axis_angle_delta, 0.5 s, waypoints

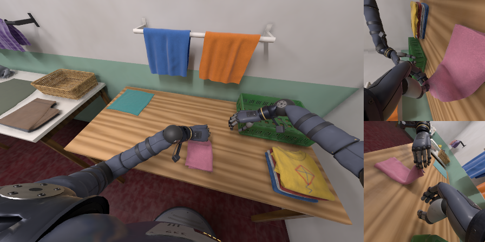R 590 -168 114, 7 14 -99, -2 99 14, 28, tips 15 26 124, 21 68 125, 4 68 125, -13 68 122, -28 70 109. L 515 14 109, 72 2 -69, -4 100 -2, 4, tips 16 -40 123, 21 -59 125, 4 -58 125, -13 -54 122, -27 -55 109. Base. Head 14 48. Camera 127 19 628, 65 16 -74, 24 -97 0

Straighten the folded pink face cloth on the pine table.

right position: 0.0 0.0 0.0; gripper: 2.7; thumb: 0.0 0.0 0.0; index: 0.0 -0.1 0.0; middle: 0.0 0.0 0.0; ring: 0.0 -0.1 0.0; little: 0.0 -0.1 0.0
left position: -9.6 -0.7 -3.7; rotation: 0.07 -1.00 0.00 34.3; gripper: 0.0; thumb: 0.1 -1.2 -0.5; index: 0.0 0.9 -0.3; middle: 0.0 0.3 -0.1; ring: 0.0 0.0 0.0; little: 0.0 0.0 0.0
base: 0.0 0.0 0.0
head: -0.1 0.0
